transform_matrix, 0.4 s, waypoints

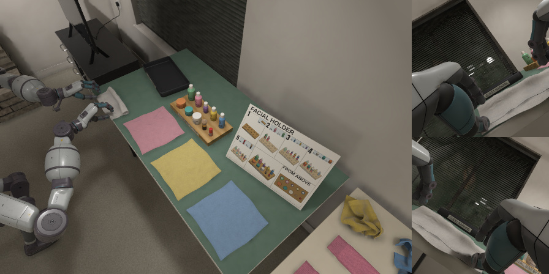R 792 -91 42, 73 12 -67, 66 12 74, 26, tips 21 35 153, 30 81 155, 6 81 155. L 802 101 42, 73 -13 -67, -66 12 -74, 27, tips 21 -35 153, 30 -82 155, 6 -81 154. Base. Camera 664 -1179 1054, 36 48 -80, 79 -61 -1
right matrix: -0.171 0.659 0.732 0.792 0.985 0.117 0.125 -0.091 -0.004 0.743 -0.670 0.042; gripper: 0.026; thumb: 0.021 0.035 0.153; index: 0.030 0.081 0.155; middle: 0.006 0.081 0.155
left matrix: -0.170 -0.660 0.732 0.802 -0.985 0.116 -0.125 0.101 -0.002 -0.742 -0.670 0.042; gripper: 0.027; thumb: 0.021 -0.035 0.153; index: 0.030 -0.082 0.155; middle: 0.006 -0.081 0.154
base: 0.000 0.000 0.000

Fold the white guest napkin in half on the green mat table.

right matrix: -0.172 0.745 0.644 0.765 0.985 0.135 0.107 -0.092 -0.007 0.653 -0.757 0.062; index: 0.030 0.082 0.155
left matrix: -0.171 -0.742 0.648 0.770 -0.985 0.130 -0.110 0.101 -0.002 -0.657 -0.754 0.062; thumb: 0.021 -0.034 0.153; index: 0.030 -0.081 0.155; middle: 0.006 -0.082 0.155
